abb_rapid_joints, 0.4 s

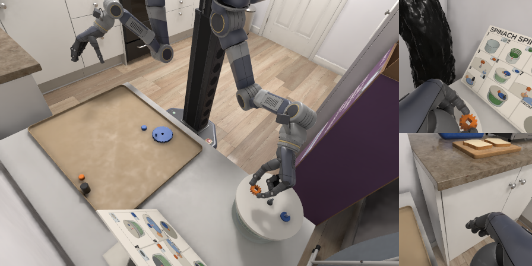R joints -65 18 70 129 -17 -90 41, 448 -198 159, 33 39 -86, 67 -74 -7, 96, tips 15 -12 123, 21 106 124, 4 106 125, -13 107 122, -28 104 102. L joints 86 44 -26 77 49 -72 24, 419 657 190, 60 -30 -74, -44 -90 0, 12, tips 16 -28 124, 15 -65 125, 7 -45 65, -10 -42 58, -22 -41 52. Torso joints 507. Base. Camera 786 674 726, -55 -37 -75, -68 72 14
T_ROB_R: MoveAbsJ [-64.6,17.9,69.5,128.9,-17.0,-89.9,41.0], vmax, fine, tool0;
T_ROB_R: g_MoveTo 96.0;
T_ROB_R: Set_thumb [14.9,-12.0,123.1];
T_ROB_R: Set_index [21.1,105.7,124.2];
T_ROB_R: Set_middle [4.0,106.3,125.3];
T_ROB_R: Set_ring [-12.5,106.7,121.6];
T_ROB_R: Set_little [-28.1,104.4,102.2];
T_ROB_L: MoveAbsJ [85.5,44.5,-25.7,77.2,49.4,-71.5,23.7], vmax, fine, tool0;
T_ROB_L: g_MoveTo 12.1;
T_ROB_L: Set_thumb [15.8,-27.8,124.3];
T_ROB_L: Set_index [15.3,-65.2,125.4];
T_ROB_L: Set_middle [6.6,-44.6,64.6];
T_ROB_L: Set_ring [-10.4,-42.5,58.0];
T_ROB_L: Set_little [-21.7,-41.3,52.1];
Set_torso [507.1];
Set_base [0.0,0.0,0.0];

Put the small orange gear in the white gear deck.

T_ROB_R: MoveAbsJ [-64.5,18.0,69.6,128.8,-17.0,-89.9,40.9], vmax, fine, tool0;
T_ROB_L: MoveAbsJ [89.1,49.9,-21.7,63.3,56.6,-72.4,9.5], vmax, fine, tool0;
T_ROB_L: g_MoveTo 0.0;
T_ROB_L: Set_thumb [16.8,-37.7,122.3];
T_ROB_L: Set_index [16.3,-56.2,123.4];
T_ROB_L: Set_middle [6.6,-44.6,63.6];
T_ROB_L: Set_ring [-10.4,-42.5,57.0];
T_ROB_L: Set_little [-20.9,-41.3,51.8];
